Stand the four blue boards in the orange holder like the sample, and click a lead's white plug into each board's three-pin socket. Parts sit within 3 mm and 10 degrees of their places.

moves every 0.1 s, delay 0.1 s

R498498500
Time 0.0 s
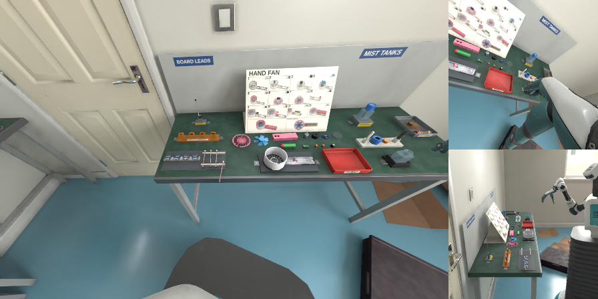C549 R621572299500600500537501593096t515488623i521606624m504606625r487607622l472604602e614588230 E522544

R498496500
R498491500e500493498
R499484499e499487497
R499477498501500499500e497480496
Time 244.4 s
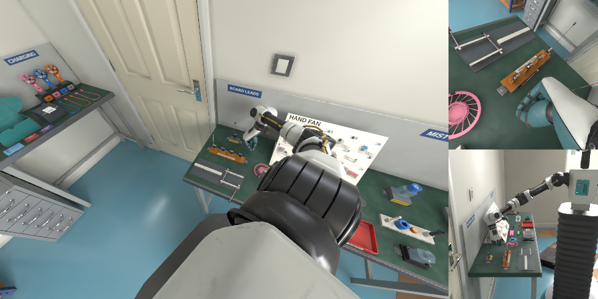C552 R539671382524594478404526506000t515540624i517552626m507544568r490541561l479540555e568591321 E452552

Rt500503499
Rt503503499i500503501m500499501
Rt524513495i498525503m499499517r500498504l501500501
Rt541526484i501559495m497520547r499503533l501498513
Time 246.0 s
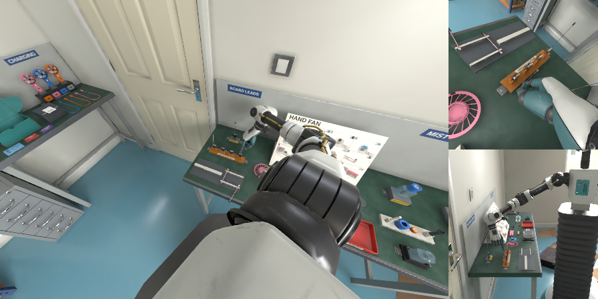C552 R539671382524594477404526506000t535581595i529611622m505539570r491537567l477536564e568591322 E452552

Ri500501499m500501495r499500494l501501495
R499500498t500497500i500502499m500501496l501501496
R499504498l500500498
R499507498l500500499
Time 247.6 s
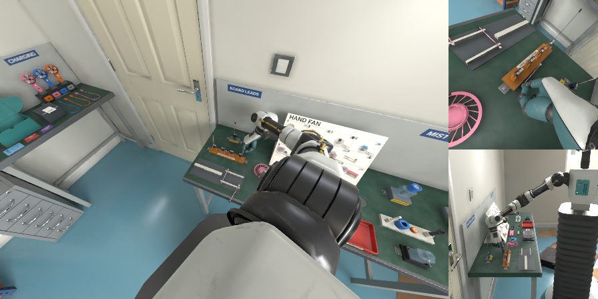C552 R540677381522595476404526513000t533578594i529607624m505540564r490537558l478537555e567594320 E452552

R504498496500507500500i500504498
R504498497500506500500i500502499
R504498497500506500500i500500499
R503498497i500500499
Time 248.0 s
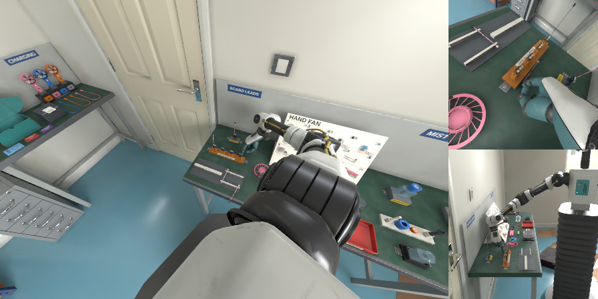C552 R542678380519595474406525522000t533578594i529611622m505540564r490537558l478537555e571592319 E452552

R501498498500502500500
Ri500501500
Ri500499500
hold
hold
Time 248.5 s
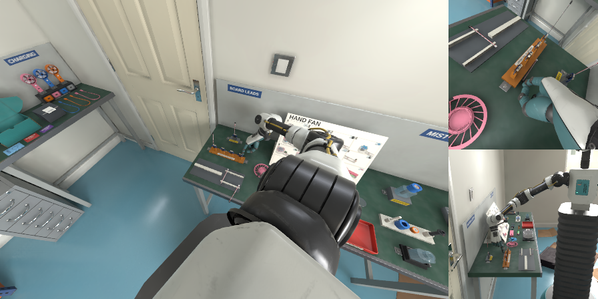C552 R543678379519595473406525524000t533578594i529609621m505540564r490537558l478537555e572591319 E452552

R498495499
R497493499500499500500
R495493499500497499500
R493495498500497499500
R491497499500497500500
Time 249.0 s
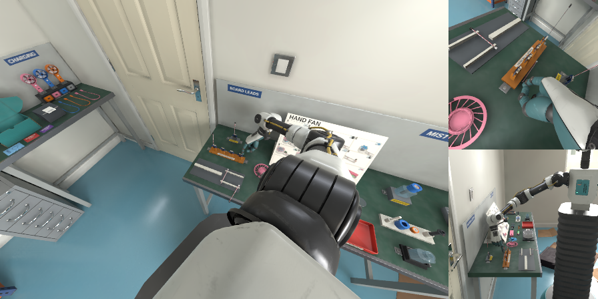C552 R542676379519594473406526523000t533578595i529609621m505540564r490537558l478537555e572590319 E452552

R492498499
R495500498500498500500
R497502498
R499502499
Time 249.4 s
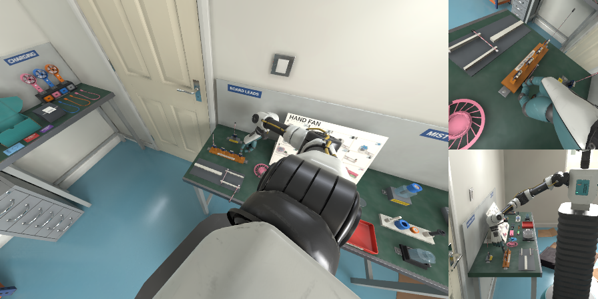C552 R539676379520594474405526520000t533578594i529609621m505540564r490537558l478537555e571591319 E452552

R499502499
hold
hold
Ri500499501
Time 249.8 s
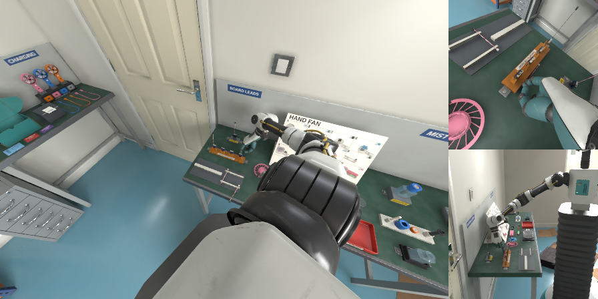C552 R539678379520594474405526519000t533578595i528609621m505540564r490537558l478537555e570593319 E452552

Ri500501500
R500498499
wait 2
R500498499501502500500
R501498499501503500500
R503498498500504500500
